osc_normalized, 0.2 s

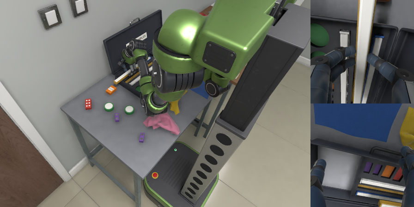R 362 -369 951, 0 0 -100, -34 94 0, 126, tips 0 -75 146, 12 74 147, -12 74 147. L 566 -65 898, 5 0 -100, 100 2 5, 17, tips 0 16 144, 12 -18 146, -12 -18 146. Base. Camera -123 614 1761, 36 -52 -77, -78 -62 5

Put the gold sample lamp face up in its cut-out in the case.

[0.000, -0.002, -0.001, 0.000, 0.000, 0.000, -1.00, 0.000, 0.000, 0.000, 0.000, 0.000, 0.000, 0.000, 0.000, 0.000, -0.001, -0.241, -0.025, 0.002, 0.000, -0.012, 0.97, 0.000, 0.000, 0.000, 0.000, 0.000, 0.000, 0.000, 0.000, 0.000, 0.000, 0.000, 0.000]
